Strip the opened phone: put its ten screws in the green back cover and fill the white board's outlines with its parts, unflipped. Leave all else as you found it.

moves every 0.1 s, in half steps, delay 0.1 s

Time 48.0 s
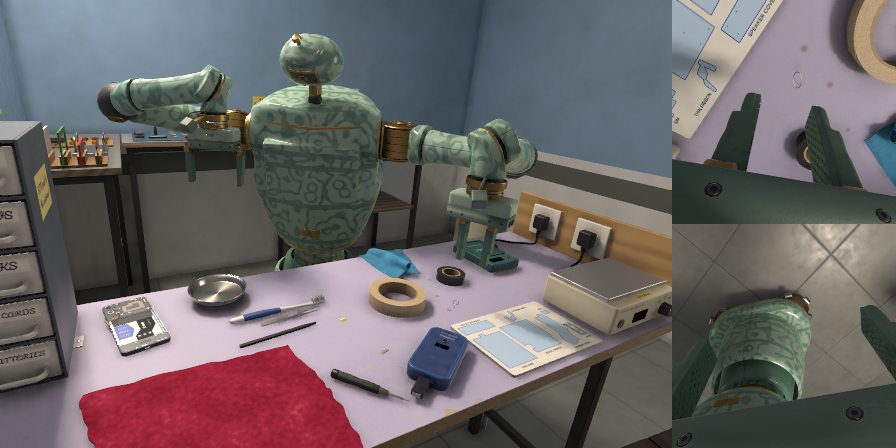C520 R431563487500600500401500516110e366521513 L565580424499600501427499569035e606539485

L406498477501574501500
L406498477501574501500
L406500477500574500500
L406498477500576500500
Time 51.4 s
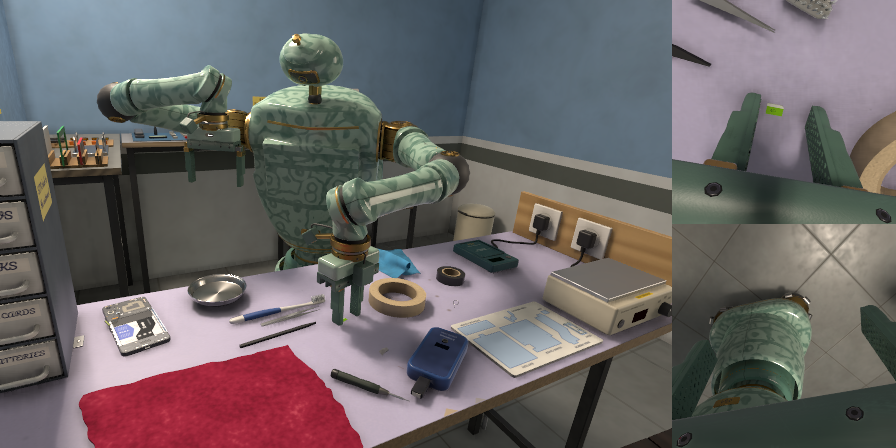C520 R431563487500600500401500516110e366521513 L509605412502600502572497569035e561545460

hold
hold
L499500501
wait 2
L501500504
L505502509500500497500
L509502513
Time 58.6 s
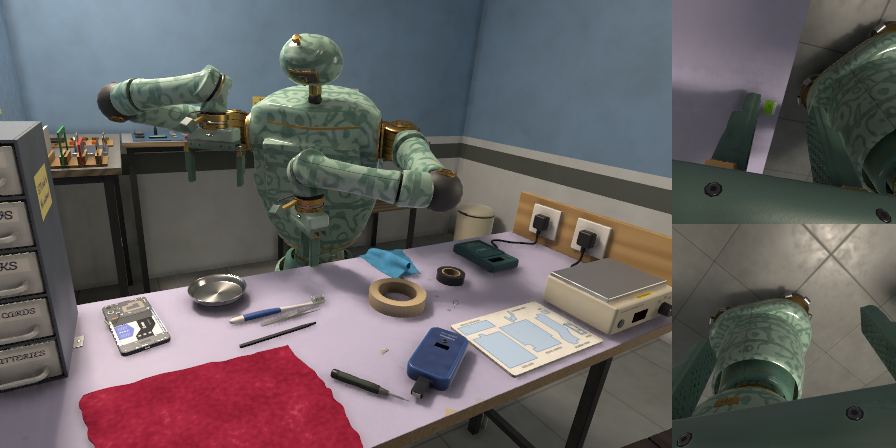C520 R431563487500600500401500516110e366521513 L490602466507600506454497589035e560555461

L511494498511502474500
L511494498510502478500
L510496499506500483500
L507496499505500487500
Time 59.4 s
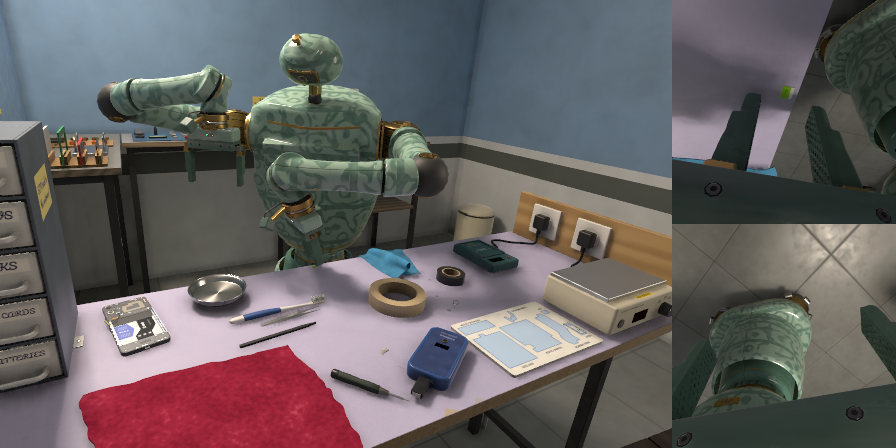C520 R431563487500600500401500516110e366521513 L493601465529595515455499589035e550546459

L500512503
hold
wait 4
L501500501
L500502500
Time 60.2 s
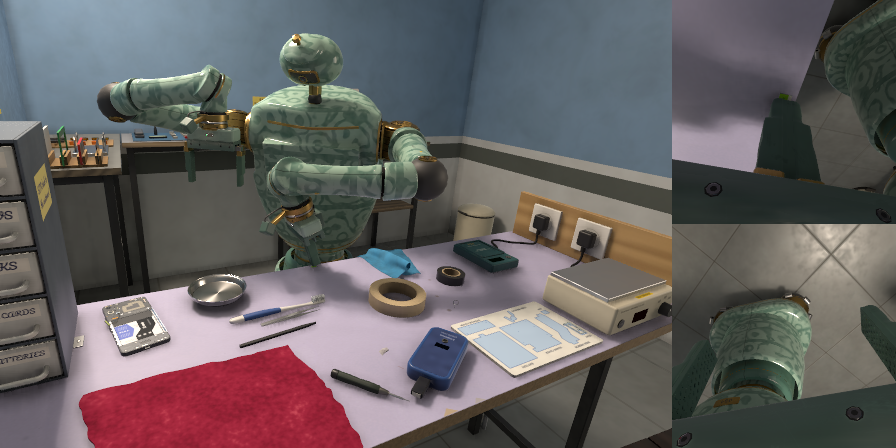C520 R431563487500600500401500516110e366521513 L493603465529594515455499589000e550548459

L500506500
L501506501
L501498501
hold
hold
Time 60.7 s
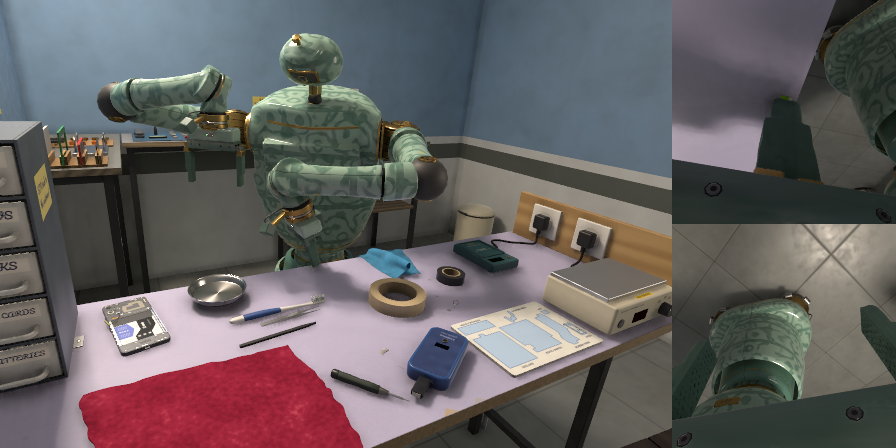C520 R431563487500600500401500516110e366521513 L493604465529594515455499589000e550548459

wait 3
L500500500
L501500499497500500500
L504502496
L506502492
L508502490
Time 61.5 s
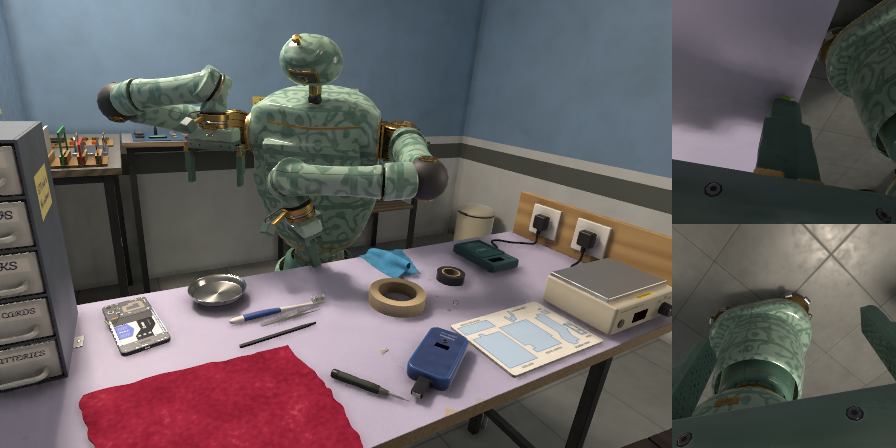C520 R431563487500600500401500516110e366521513 L494604465529595514455500589000e551548459

L508502488
L508502488
L508502490
L506502492
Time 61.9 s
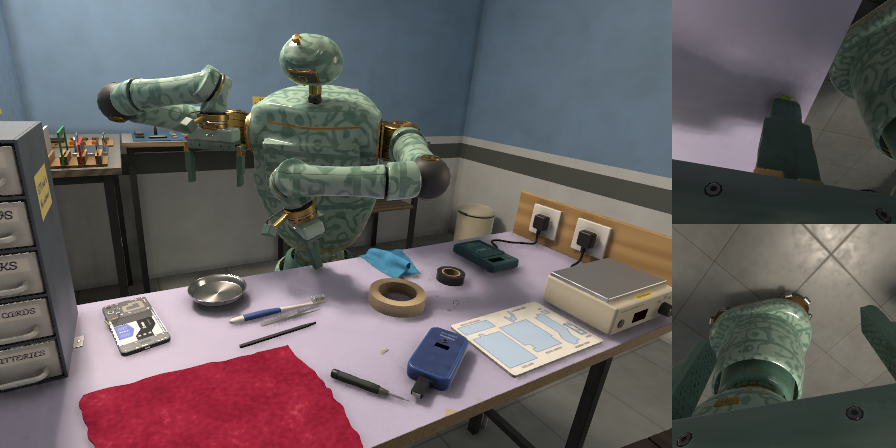C520 R431563487500600500401500516110e366521513 L495604462529595514455500589000e552547459

hold
hold
hold
L503494500
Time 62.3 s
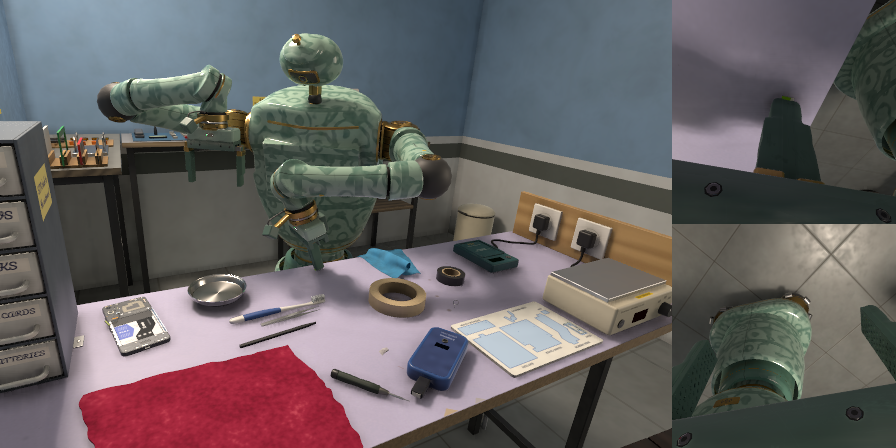C520 R431563487500600500401500516110e366521513 L495604461529595514455500589000e552547459

L503486500
L500482503
L499484501
L499490501
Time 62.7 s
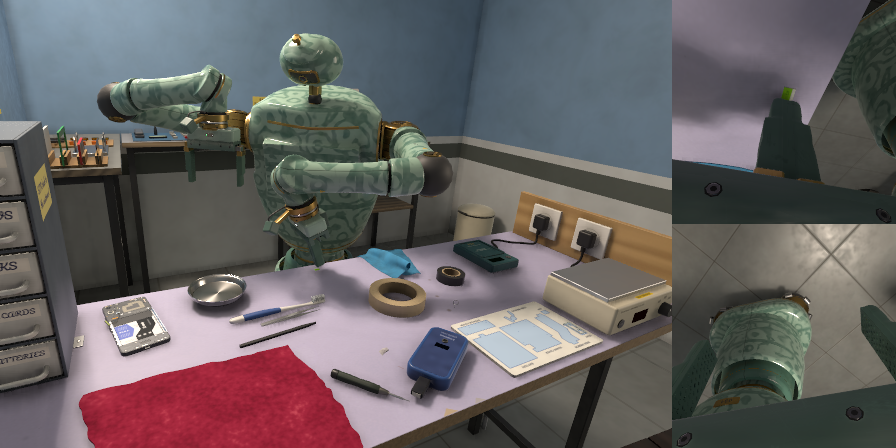C520 R431563487500600500401500516110e366521513 L496601461529595514455500589000e552545459

hold
L501498501
hold
L500500500497500503520
L497502500489500518500
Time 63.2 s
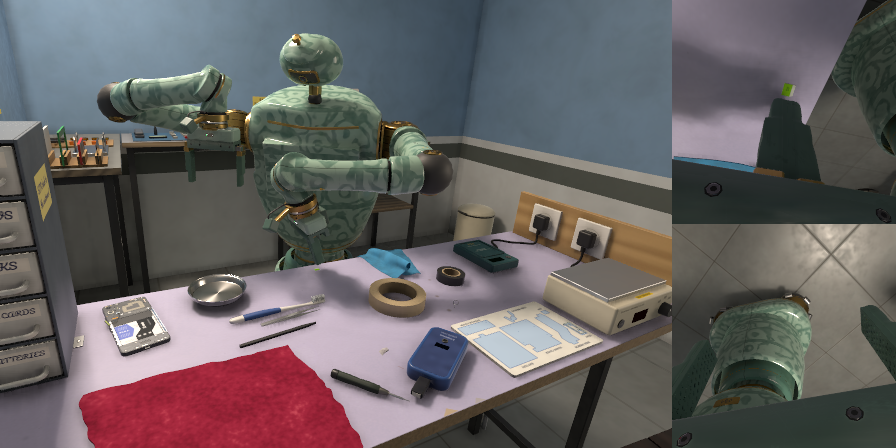C520 R431563487500600500401500516110e366521513 L496601461529595514455500589000e552544459

L493502498483498535500
L494502497481498539500
L494500497483500532500
L496500498489500518500
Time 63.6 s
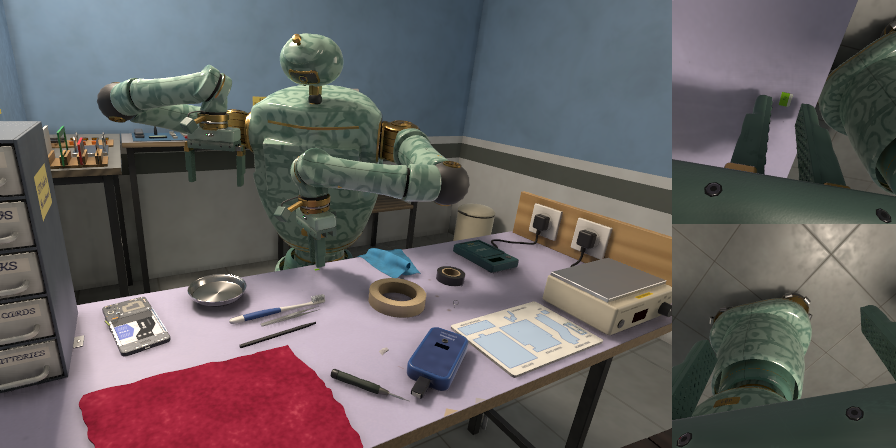C520 R431563487500600500401500516110e366521513 L494601461506600503454500589020e562550461

hold
hold
L500498500500500500500
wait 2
L501506501
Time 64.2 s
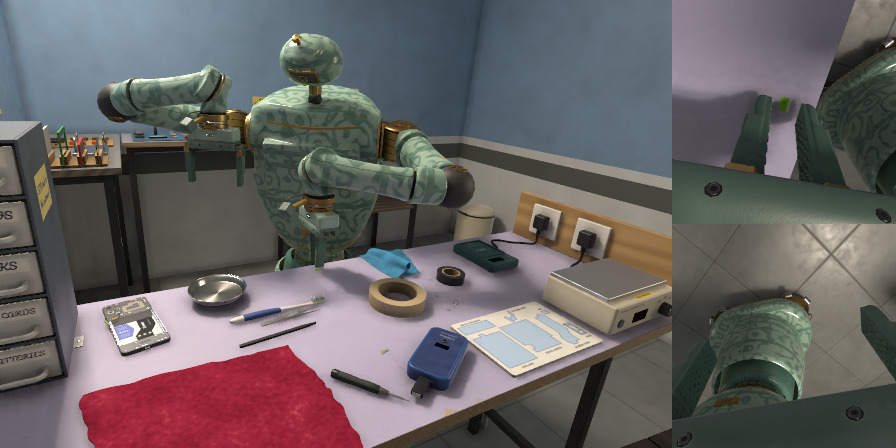C520 R431563487500600500401500516110e366521513 L494601460500600500454500589020e566553462

L500512503
L500510503501498501500
hold
hold
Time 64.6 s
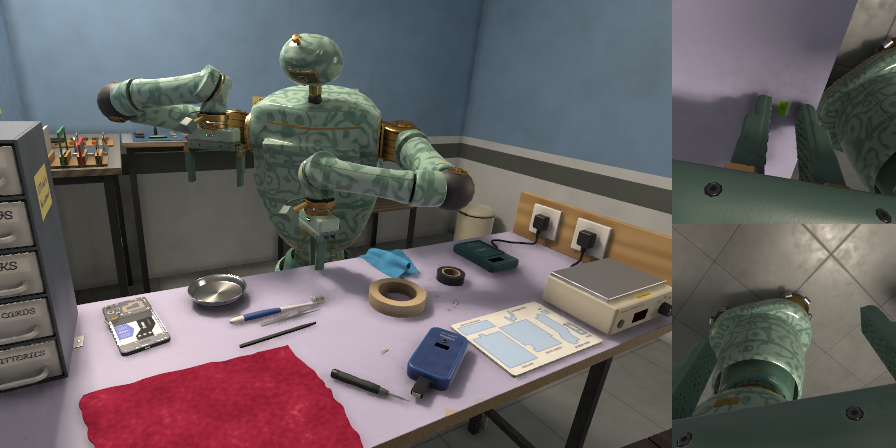C520 R431563487500600500401500516110e366521513 L494603461500600500453500588020e566554462

hold
L500500500
L500504500
L501508501
L501508501
L500506500
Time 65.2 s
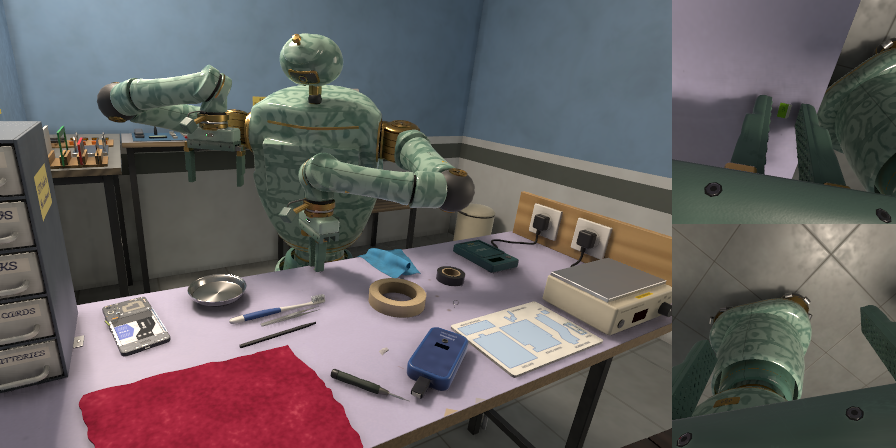C520 R431563487500600500401500516110e366521513 L494604461500600501453499588020e567555462

L500506500
L500498500
hold
hold
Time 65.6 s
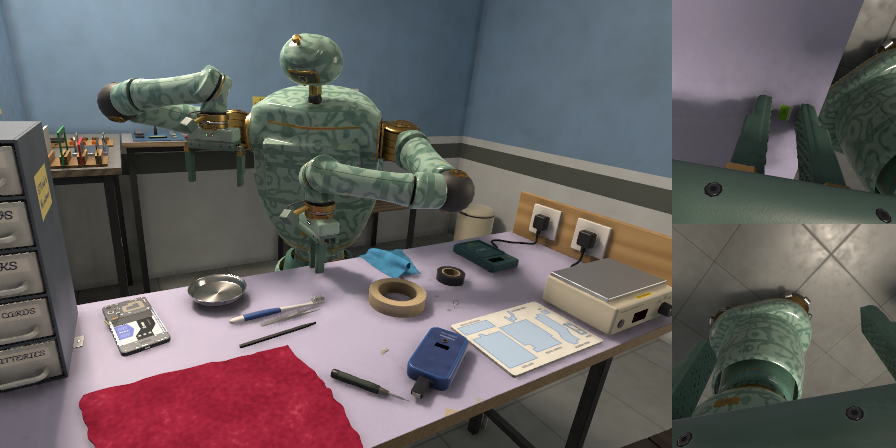C520 R431563487500600500401500516110e366521513 L494605460500600501453499588020e567555462

L500500503
hold
hold
L501498501500500500491
hold
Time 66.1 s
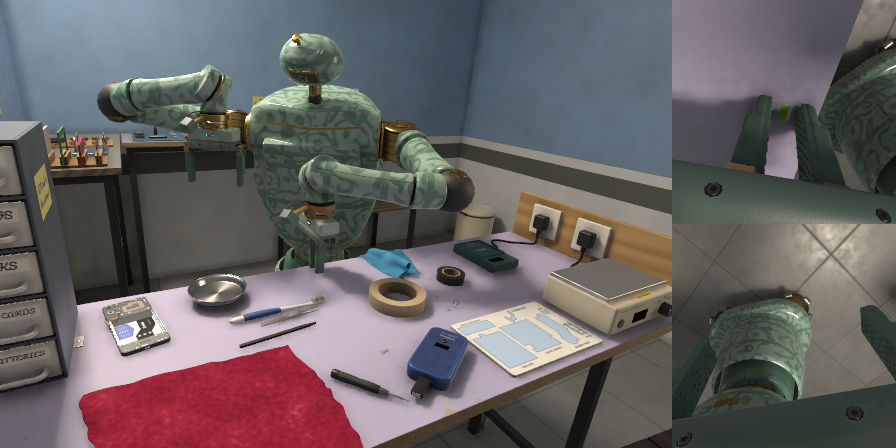C520 R431563487500600500401500516110e366521513 L494605460500600500453500588020e566555462

L500500500
hold
hold
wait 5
L500500503499502499500
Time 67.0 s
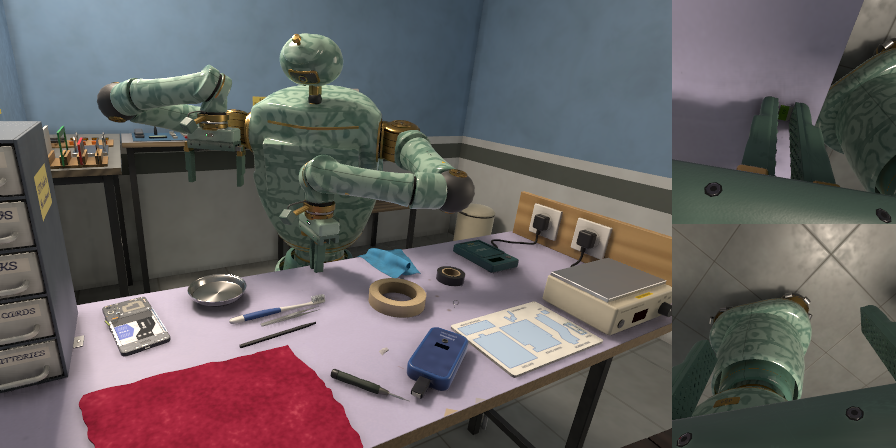C520 R431563487500600500401500516110e366521513 L494605460500600501453499588011e567555462

L500500503499508499500
L501502501500512500500
L500502500500518500500
L501502501500526500500
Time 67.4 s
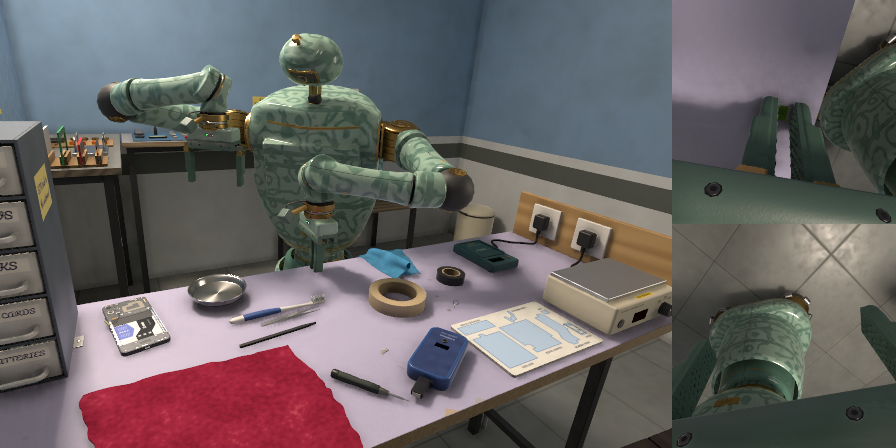C520 R431563487500600500401500516110e366521513 L494605461500600500459500591011e566554462

L501502501500530500500
L503502500500532500500
L503502500500532500500
L503502500500532500500
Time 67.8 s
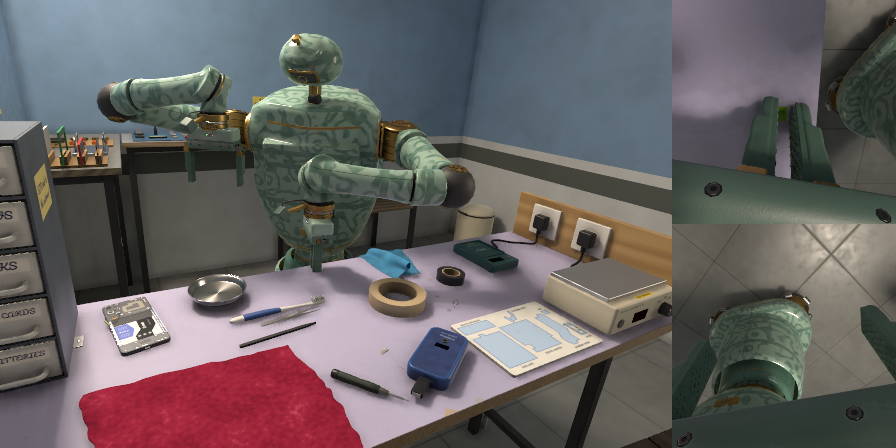C520 R431563487500600500401500516110e366521513 L494605461500600500481500598011e566553462

L501502501499534499500
L500502500499534499500
L500502500500532500500
L501502501500532500500
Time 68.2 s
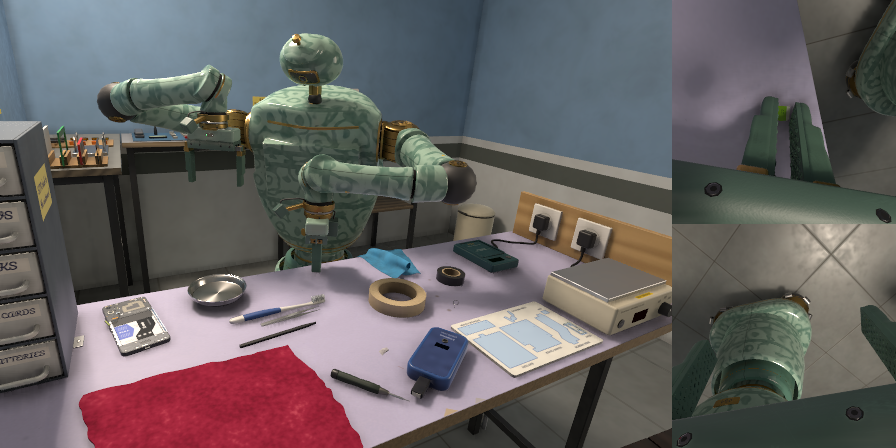C520 R431563487500600500401500516110e366521513 L494605461500600500505500600011e566550462

L501502501500534500500
L501502501500534500500
L500502500500532500500
L500502500500532500500
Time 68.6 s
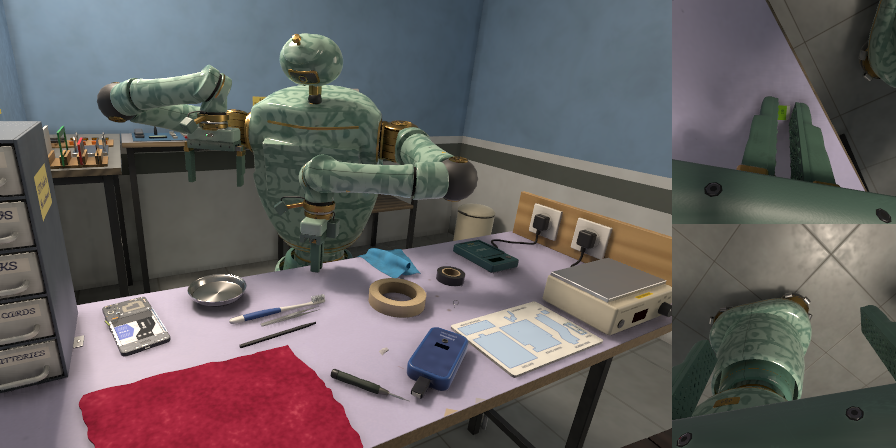C520 R431563487500600500401500516110e366521513 L494605461500600500530500596011e567548461

L500502500500534500500
L500502500500534500500
L500502503500532500500
L500502503499532499500
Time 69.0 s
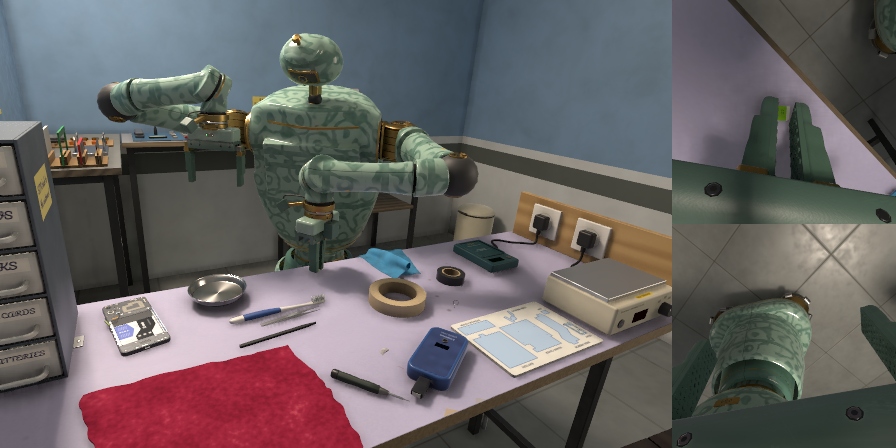C520 R431563487500600500401500516110e366521513 L494605461500600500552500585011e566546461

L500502500499534499500
L500502500500534500500
L501502501500532500500
L501502501500532500500
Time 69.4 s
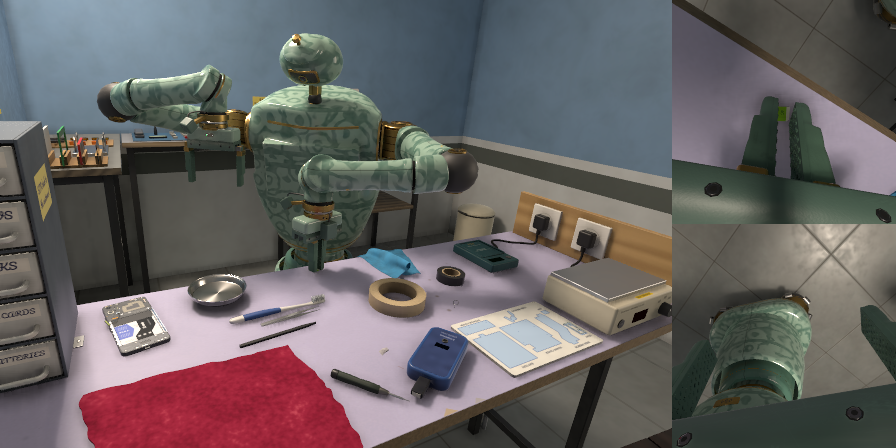C520 R431563487500600500401500516110e366521513 L494605461501600500572500570011e566543461

L500502500500532500500
L500502500500532500500
L500502500500534500500
L500502500500534500500
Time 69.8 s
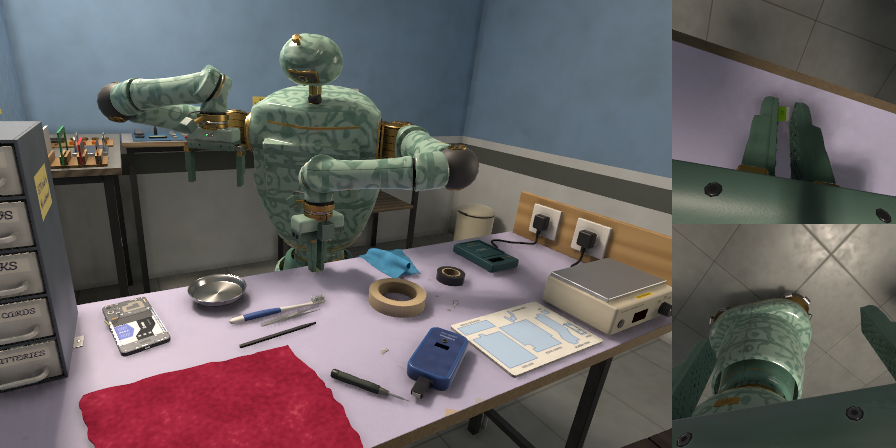C520 R431563487500600500401500516110e366521513 L494605461500600500586500551011e566542461

L501502501500532500500
L501502501499532499500
L500502500499530499500
L500502500500526500500
